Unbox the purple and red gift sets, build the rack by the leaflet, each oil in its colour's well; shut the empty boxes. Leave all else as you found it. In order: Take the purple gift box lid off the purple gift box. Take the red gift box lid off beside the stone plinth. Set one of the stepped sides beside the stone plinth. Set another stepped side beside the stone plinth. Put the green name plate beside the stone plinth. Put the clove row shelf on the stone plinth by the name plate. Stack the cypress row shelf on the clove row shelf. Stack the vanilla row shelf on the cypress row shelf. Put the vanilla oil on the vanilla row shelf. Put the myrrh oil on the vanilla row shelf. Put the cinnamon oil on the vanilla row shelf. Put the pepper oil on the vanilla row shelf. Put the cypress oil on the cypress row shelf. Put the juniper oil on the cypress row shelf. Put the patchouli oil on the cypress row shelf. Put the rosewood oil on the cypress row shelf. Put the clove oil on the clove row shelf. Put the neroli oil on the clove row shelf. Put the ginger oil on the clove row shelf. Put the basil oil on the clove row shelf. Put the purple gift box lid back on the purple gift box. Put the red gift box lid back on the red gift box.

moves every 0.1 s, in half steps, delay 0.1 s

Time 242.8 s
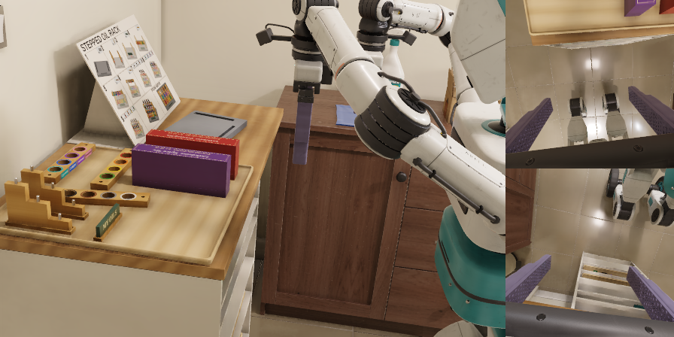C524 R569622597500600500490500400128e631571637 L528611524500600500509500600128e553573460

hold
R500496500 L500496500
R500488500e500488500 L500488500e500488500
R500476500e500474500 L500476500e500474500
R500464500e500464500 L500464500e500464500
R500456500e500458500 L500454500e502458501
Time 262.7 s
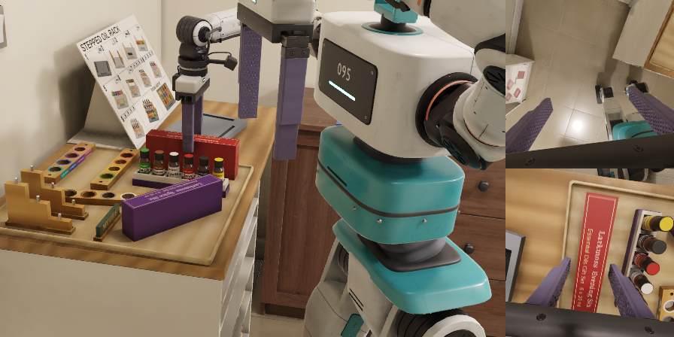C524 R471642591500600501483501401064e525566642 L507569428500600500469500595128e565529390

R500516500
hold
R500500500
R500500500500500500464
hold
hold
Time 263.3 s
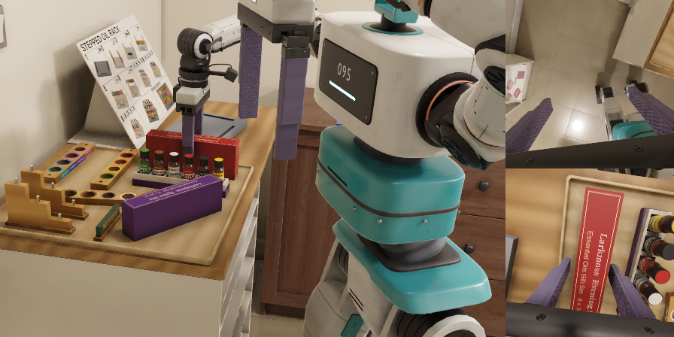C524 R471646590500600501483501401064e524567642 L507569428500600500469500595128e565529390

hold
hold
hold
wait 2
R500482500
R500462500
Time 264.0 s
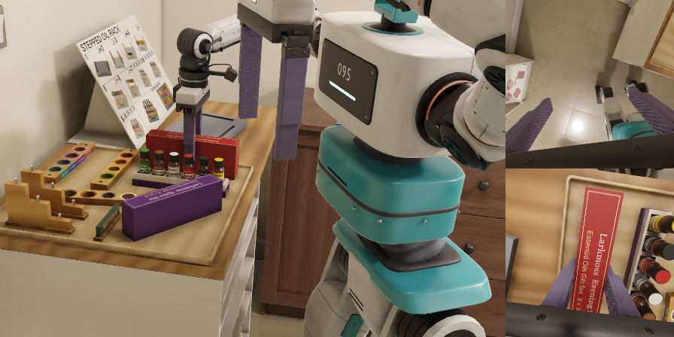C524 R471646590500600501483501401041e524567642 L507569428500600500469500595128e565529390

R500438500
R502420501
R510416520e519498505
R518430542
R528474565498500499500
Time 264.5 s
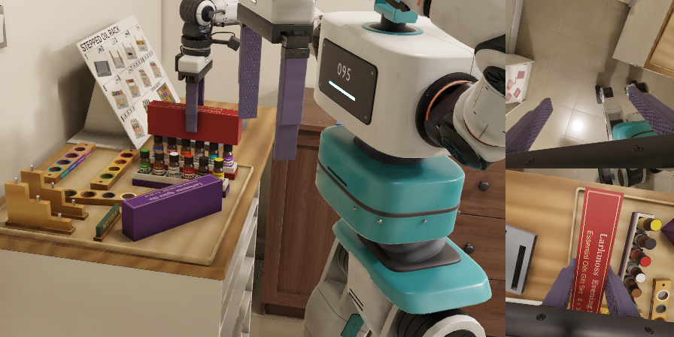C524 R473627594499600500483500401041e528565643 L507569428500600500469500595128e565529390

R534518577
R532548573
R526560561
R516560541500498500500
R510554523
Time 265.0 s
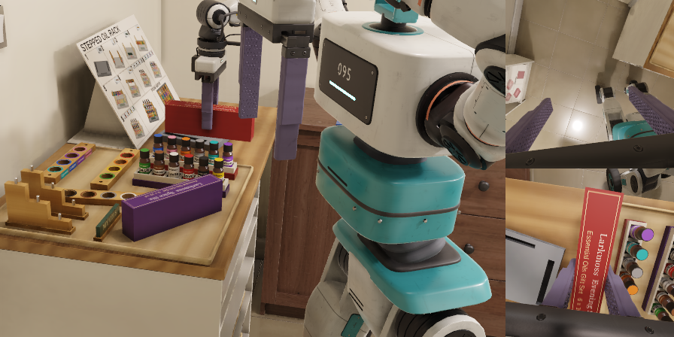C524 R480635612500600500483500401041e547559644 L507569428500600500469500595128e565529390

R506550512e500504500
R502548504
R500542500
R500534500
R500518500
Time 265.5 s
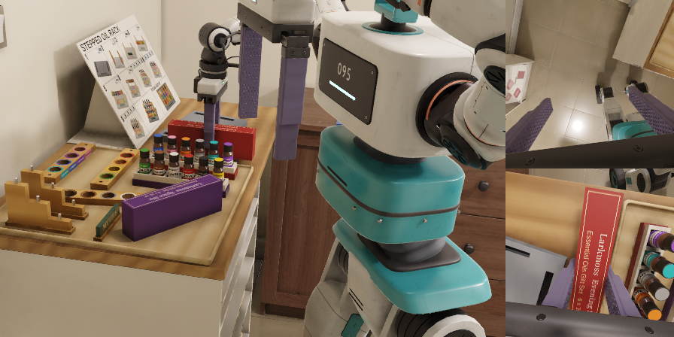C524 R481649614500600499484500401041e547559644 L507569428500600500469500595128e565528390

R500504500
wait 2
R500500500
R500504500
R500508500
R500508500
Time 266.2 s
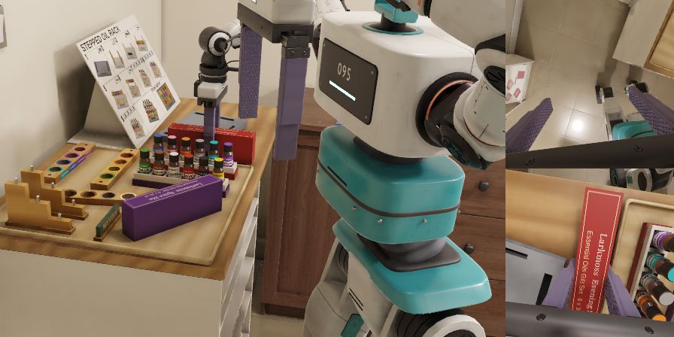C524 R481650614500600499484499401041e546559644 L507569428500600500469500595128e565528390

R500508500
R500508500
R500508500
R500508500
R500500500
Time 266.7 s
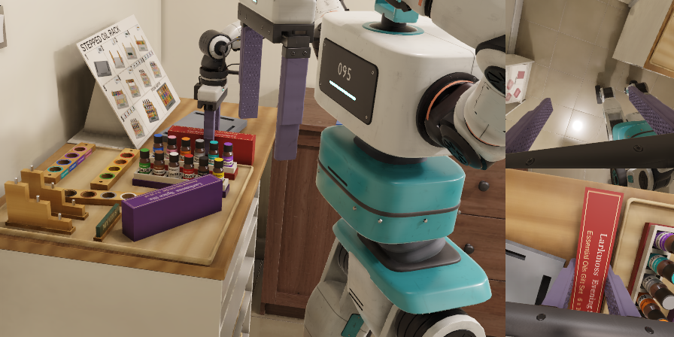C524 R481652614500600500484500401041e545559644 L507569428500600500469500595128e565528390

hold
hold
hold
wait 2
R500502500500500500515
hold
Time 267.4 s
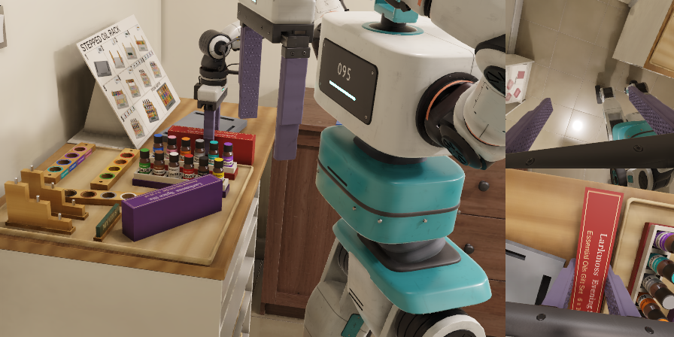C524 R481652614500600500484500401041e545559644 L507569428500600500469500595128e565528390

R500500500
hold
hold
R500500500
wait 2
R500482500
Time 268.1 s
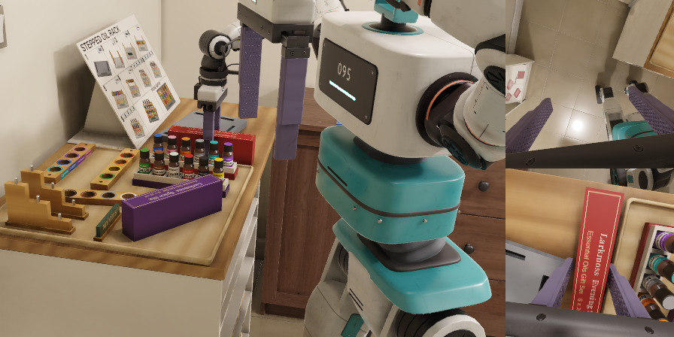C524 R481652614500600500484500401056e545559644 L507569428500600500469500595128e565528390

R500460500498502499500
R496438499498510499500
R490426497500520497500
R479446494500538497500
R470474489497554498482
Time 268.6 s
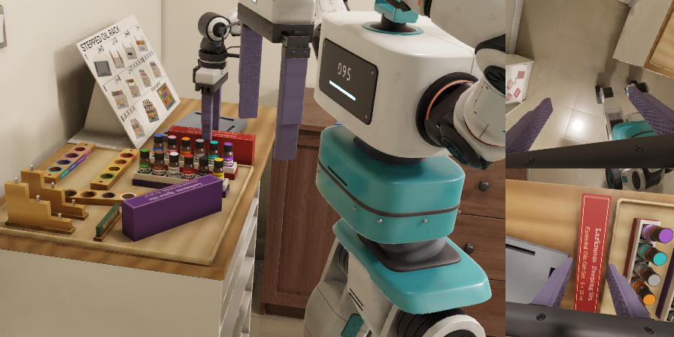C524 R480639614501600499476499403056e547558644 L507569428500600500469500595128e565528390

R467488484495560496500
R462488480495562496500
R461488475497562498500e457522499
R461490472497562498500
R458490469496562499500
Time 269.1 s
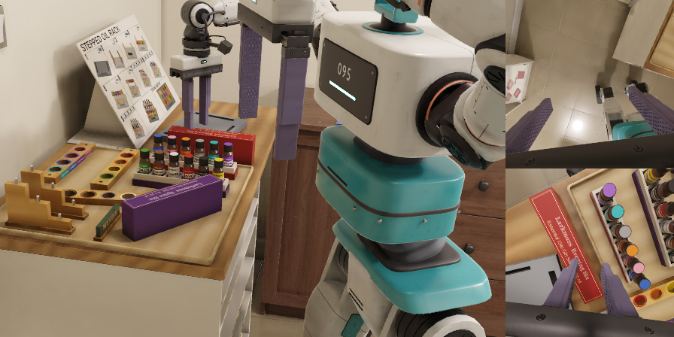C524 R471634609502600495428498430038e537562644 L507569428500600500469500595128e565528390

R457490467497560498500
R455492460497560498500
R453494456497562498500
R451494452496562499500
R449494448496562499500
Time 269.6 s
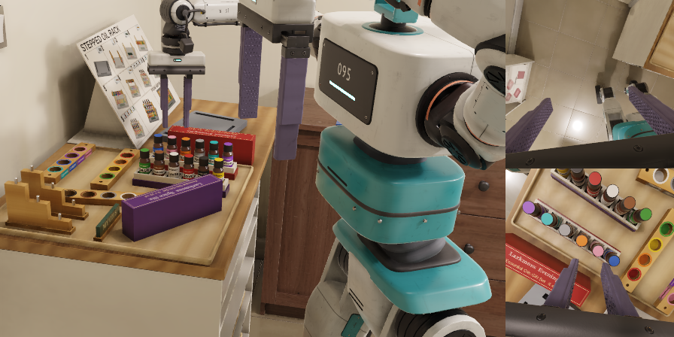C524 R459632599501600491402499482038e524567642 L507569428500600500469500595128e565529390

R448494444497562500500
R444494441498562503500
R444494438496562505500
R443492433496562505500
R440492428496562505500e433516455
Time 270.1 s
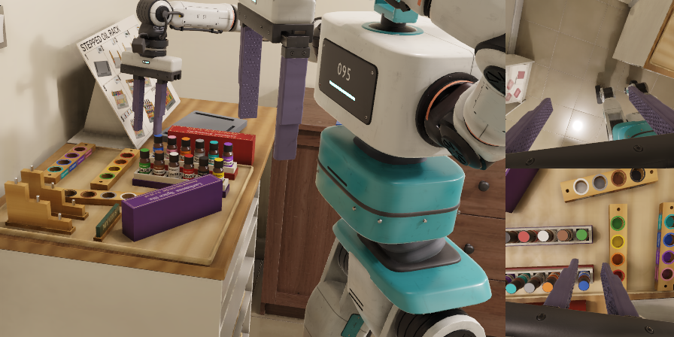C524 R444630583494599489408499540038e508574635 L507569428500600500469500595128e565528390

R437494425496562505500e431512449
R436494422498562506500
R438494421498562506500
R437494418496560505500
R437494415496558505500
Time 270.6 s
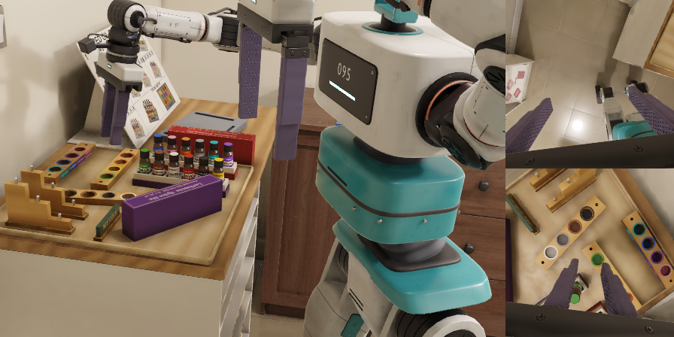C524 R427628562485599493447498585038e488579619 L507569428500600500469500595128e565528390

R438494413499558504500
R438494413499556504500
R442494419498550506500
R447494425498546506500
R460496444498534503500
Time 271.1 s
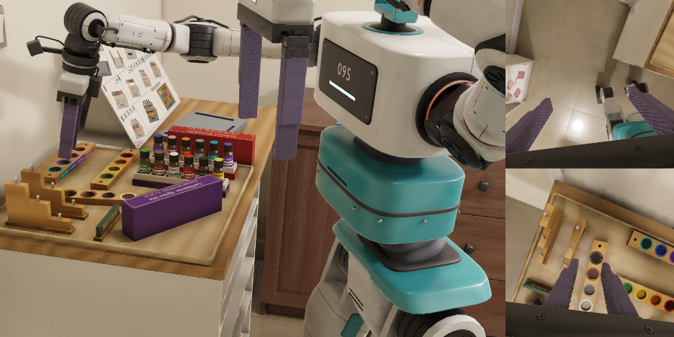C524 R411627538481598501497499600038e473579592 L507569428500600500469500595128e565528390

R474498462498522503500
R485500483
R495500496500502503500
hold
hold
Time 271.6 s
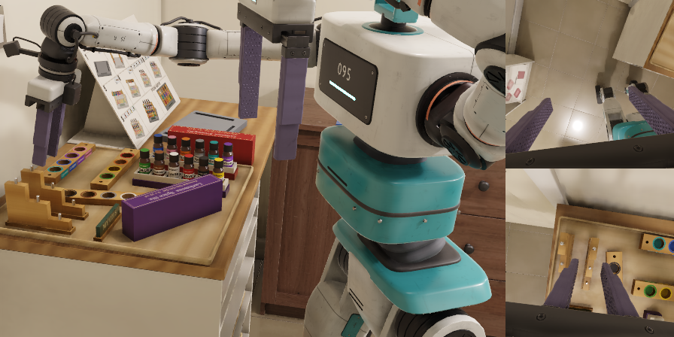C524 R405626529479598504516500599038e469577579 L507569429500600500469500595128e565528390

R500518503
R503538505498502499500
R503562505
R502580504
R502582504
